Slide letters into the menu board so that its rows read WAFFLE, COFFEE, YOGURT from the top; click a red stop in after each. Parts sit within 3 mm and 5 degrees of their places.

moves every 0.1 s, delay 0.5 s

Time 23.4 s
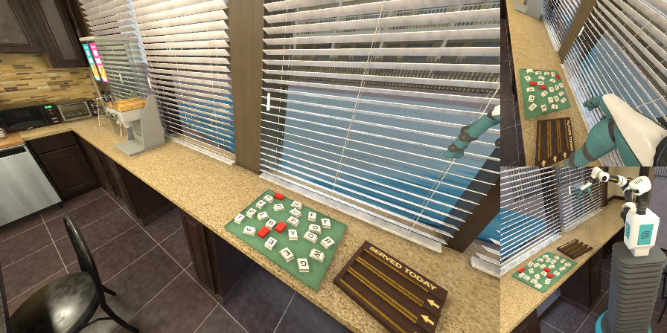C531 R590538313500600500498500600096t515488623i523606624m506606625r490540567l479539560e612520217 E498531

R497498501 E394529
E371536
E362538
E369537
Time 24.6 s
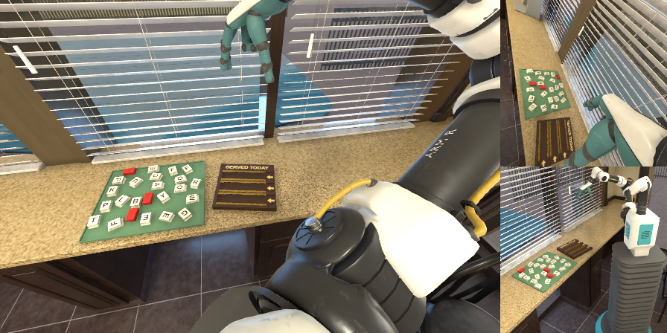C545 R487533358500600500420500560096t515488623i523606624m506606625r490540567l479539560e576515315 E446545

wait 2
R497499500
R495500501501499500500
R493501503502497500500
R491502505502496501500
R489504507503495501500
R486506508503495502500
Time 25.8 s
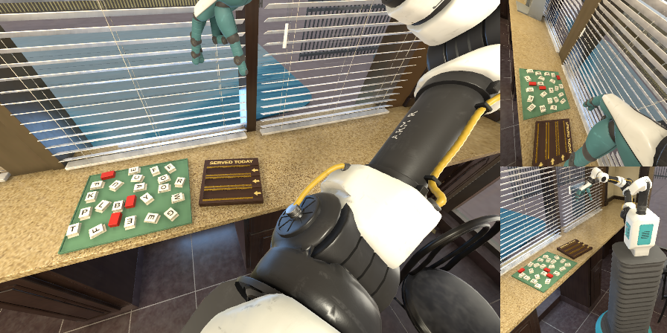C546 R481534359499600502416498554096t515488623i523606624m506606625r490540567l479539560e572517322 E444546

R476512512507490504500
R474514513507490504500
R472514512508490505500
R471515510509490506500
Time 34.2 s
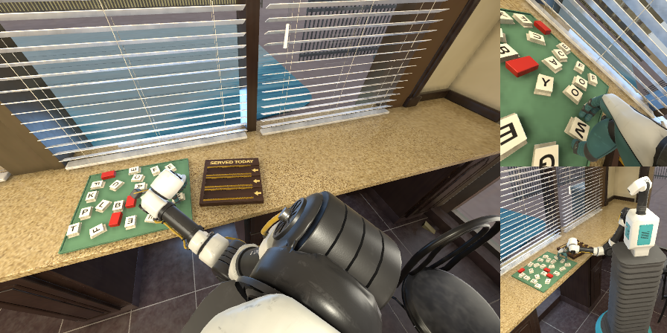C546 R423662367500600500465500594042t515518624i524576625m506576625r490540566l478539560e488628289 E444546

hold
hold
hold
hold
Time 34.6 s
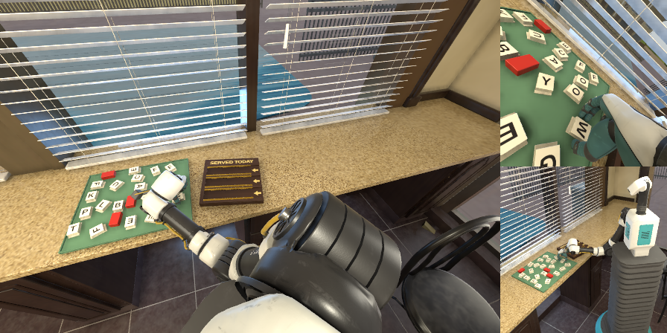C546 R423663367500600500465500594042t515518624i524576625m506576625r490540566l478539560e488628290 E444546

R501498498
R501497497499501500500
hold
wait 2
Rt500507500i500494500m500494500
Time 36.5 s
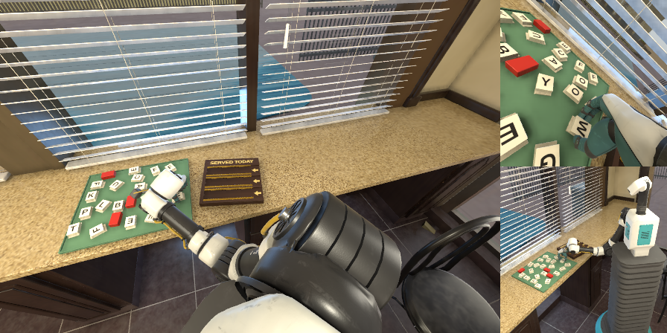C546 R423660367500600500466500594029t515526624i524569625m507570625r491540561l479540555e488628289 E444546

R551497523500478500500m499492497r500501499l500501498
R555498526500475500500
R556498525500474500500
R555498525500474501500r500501499
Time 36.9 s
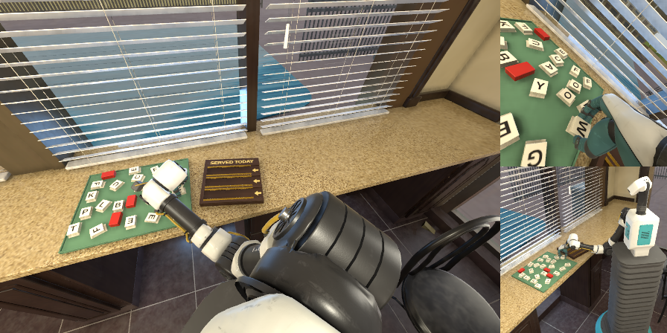C546 R429653370500600500457500590029t515526624i524569625m507570625r490540558l479540553e494628294 E444546

R554498524500475501500
R554498524500475500500
R552498524499476500500r500502499
R549498523499478500500
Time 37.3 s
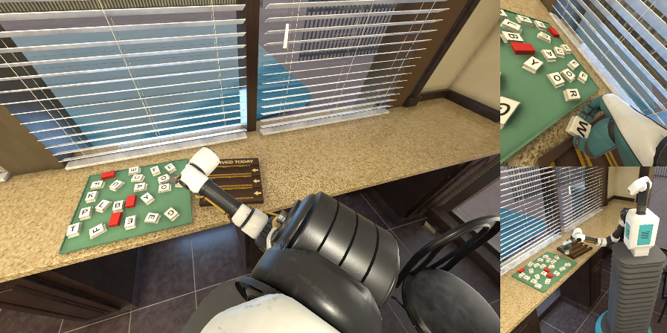C546 R449653379501600500431500573029t515526624i524569625m506569625r490541557l478541551e524625310 E444546

R547498523499479501500
R547500523500479501500
R547501523500479500500
R546501522500479500500
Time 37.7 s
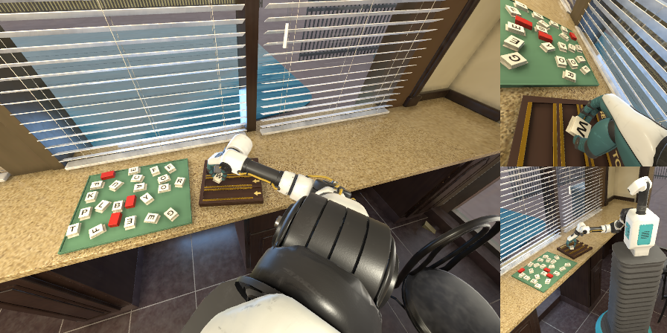C546 R470653388501600501411500545029t515526624i524569625m506569625r490542556l478541551e553601327 E444546

R541502519500480500500
R533503514500483501500
R521503508500489500500
R511501503500494500500
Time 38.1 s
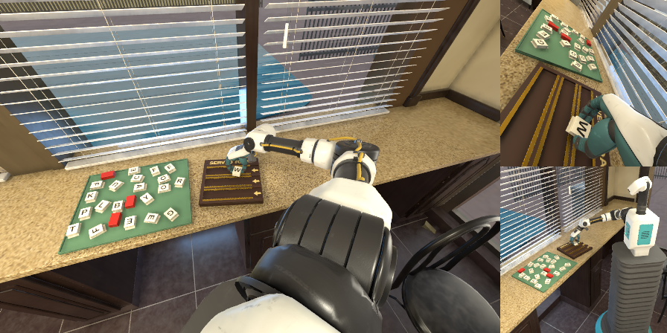C546 R488654397500600501402500519029t515526624i524569625m506569625r490543556l478541551e560580335 E444546

hold
R501499498
hold
hold
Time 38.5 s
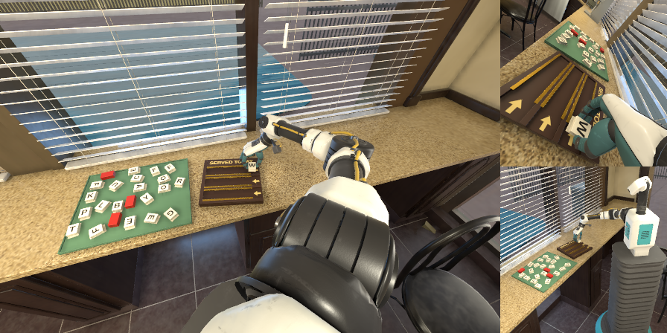C546 R502655404499600501400499497029t515526624i524569625m506569625r490543556l478541551e555582337 E444546

R500499497
R501500497500500499500
R502501496
R502503496
R501504496
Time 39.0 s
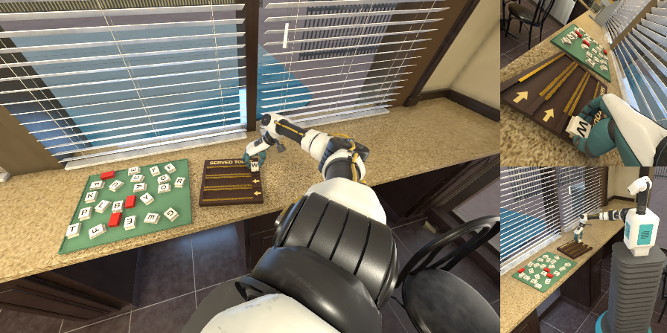C546 R503656404499600501400499495029t515526624i524569625m506569625r490543556l478541551e554583337 E444546

R500504498
R499504498
R500503499
R500503498
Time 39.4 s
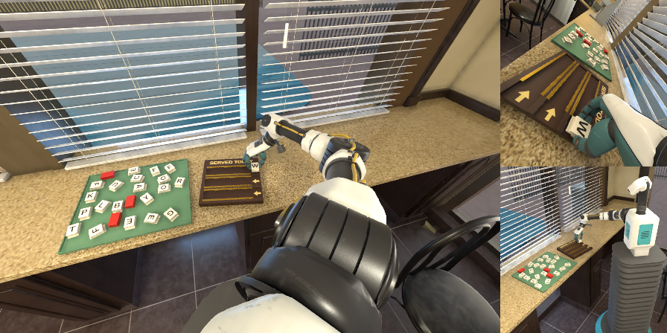C546 R504657403500600500400500495029t515526624i524569625m506569625r490543556l478541551e555583337 E444546

hold
hold
hold
Rt501513497i499494499m500494498
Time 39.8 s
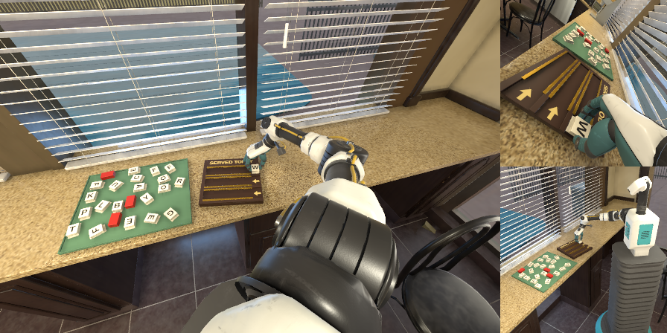C546 R504659403500600500400500495029t515526624i524569625m506569625r490543556l478541551e554585336 E444546

Rt500504499i500498499m500498499
Rt500499500i500501500m500501500
Rt500497500i500503500m500503500
Rt500495500i500505500m500505500
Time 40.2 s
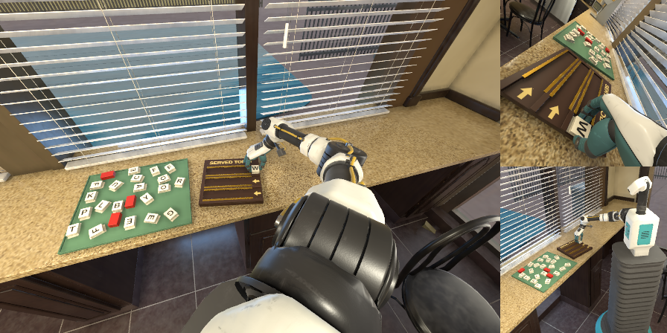C546 R504660403500600500400500495029t515526624i524569625m506569625r490543556l478541551e554586336 E444546

Rt500490500i500509500m500509500r500498504l500500503
Rt500492500i500506500m500506500l500499503
Rr500498506l501498506
Rt500499500l500499503
Rr500500504l500500503
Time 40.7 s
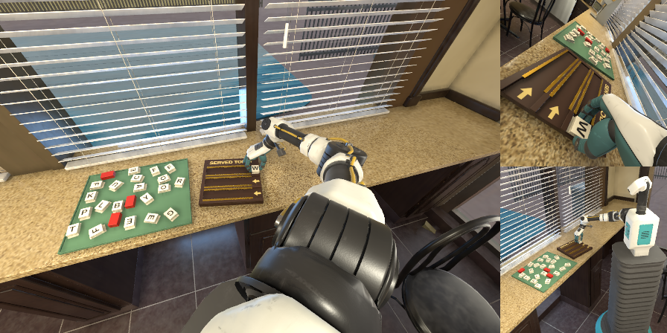C546 R504660403500600500400500495034t515523624i523572625m506572625r490543556l478541551e554586336 E444546

Rr500500502l500500502
R499498499r500500502
R497498498r500500502l500500501
R492498498l500500501
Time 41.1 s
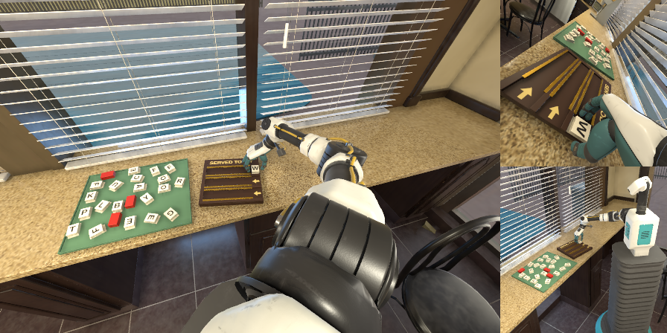C546 R504660403500600500400500495049t515515624i524579625m506579625r490541561l479540556e554586336 E444546

R488498498
R483498497
R480498496l501499501
R480498497
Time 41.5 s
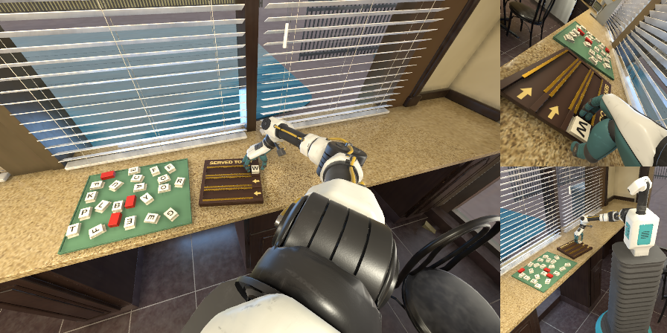C546 R503660403500600500400500495049t515514624i524579625m506579625r490541565l478540558e553586336 E444546

R482497497
R487494498
R492489498
R496483498
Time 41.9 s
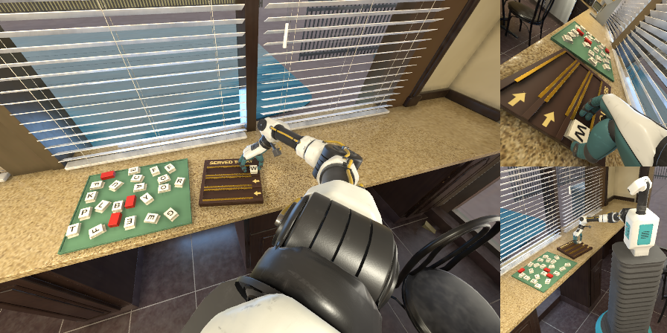C546 R498660403500600500400500495049t515514624i524579625m506579625r490541566l478539559e551589336 E444546

R496480496
R489484491500499500500
R479491486500498500500
R466497479500498500500
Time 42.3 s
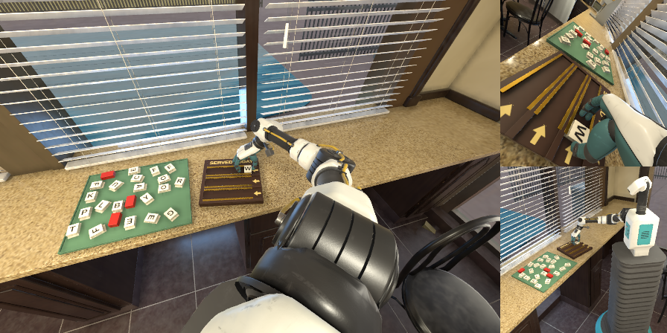C546 R492658403500600500400500495049t515514624i524579625m506579625r490541566l479539560e549591336 E444546

R456498474500497500500
R446499468500496500500
R440498464500496500500
R433499461500496500500
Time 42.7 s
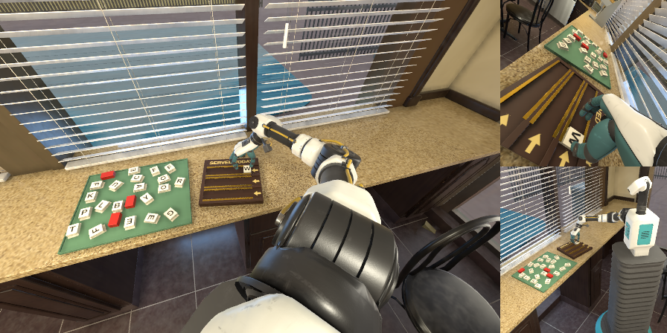C546 R488653400500600500400500494049t515514624i524579625m506579625r490541566l479539560e550589336 E444546

R431498460500496500500
R429499458500495500500
R429498458500495500500
R430499458500495500500
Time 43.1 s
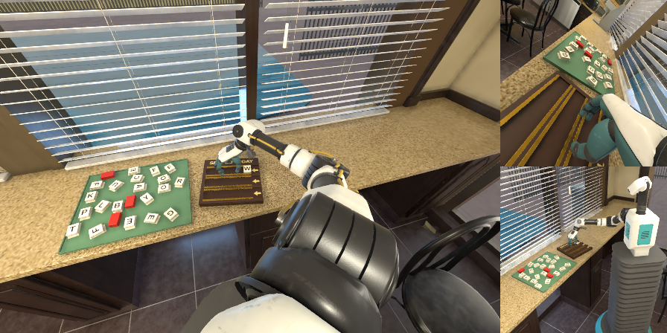C546 R469653389500600500401500489049t515514624i524579625m506579625r490541566l479539560e542600332 E444546

R433498460500496500500
R439499463500496500500
R445500467501496501500
R454501471501497501500
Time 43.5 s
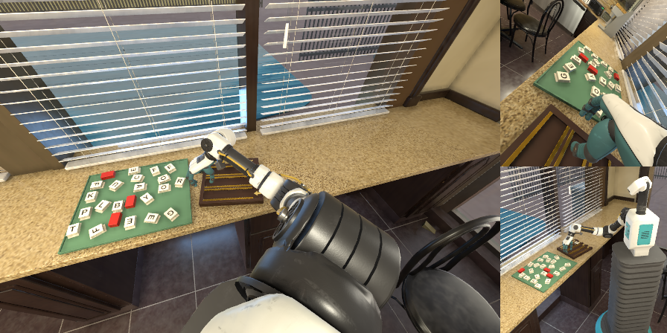C546 R442653374501600500401501483049t515514624i524579625m506579625r490541566l479539560e519616324 E444546

R464500477501498500500
R476500485500498500500
R486500491
R495499496
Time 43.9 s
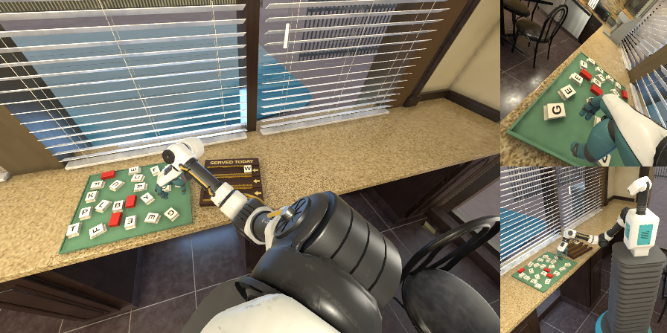C546 R418653361500600500403500478049t515514624i524579625m506579625r490541566l479539560e494620312 E444546

hold
R500498498
hold
hold
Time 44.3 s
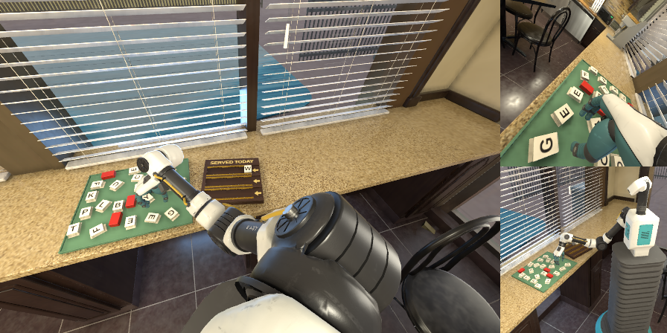C546 R407654355500600500403500475049t515514624i524579625m506579625r490541566l479539560e484618308 E444546

hold
hold
B505499500
B514497500
B523496500
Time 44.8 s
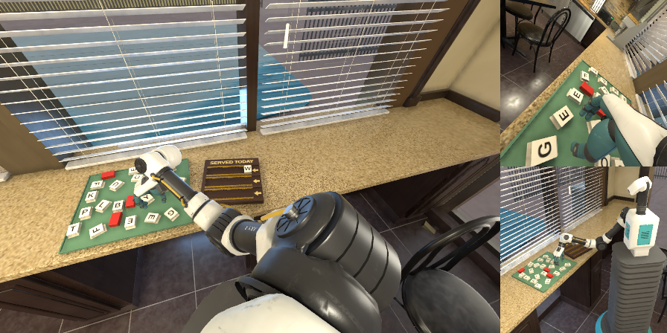C546 R406654354500600500403500475049t515514624i524579625m506579625r490541566l479539560e483618307 E444546

B531494500
B538493500
B543492500
B543492500
B541492499
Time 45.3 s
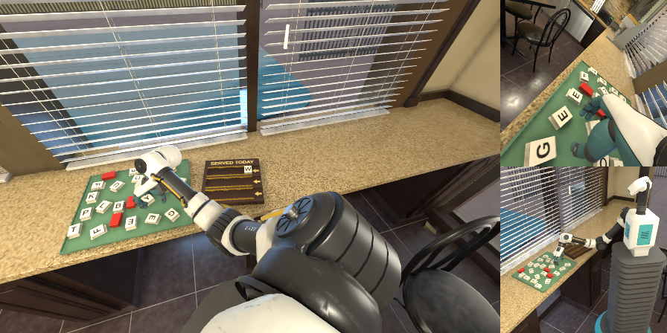C546 R406654355500600500403500475049t515514624i524579625m506579625r490541566l479539560e481618310 E444546

B536493499
B531494500
B522496500
B513497500
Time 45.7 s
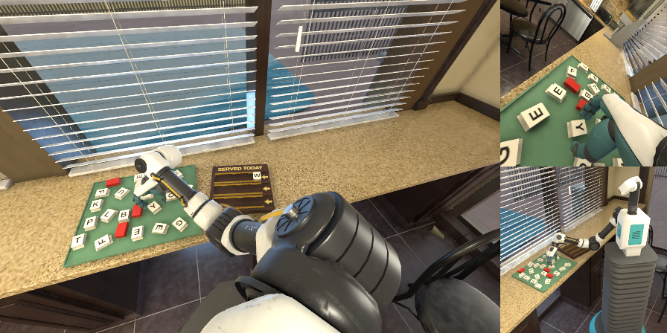C546 R406654354500600500403500475049t515514624i524579625m506579625r490541566l479539560e482618309 E444546

hold
hold
hold
hold
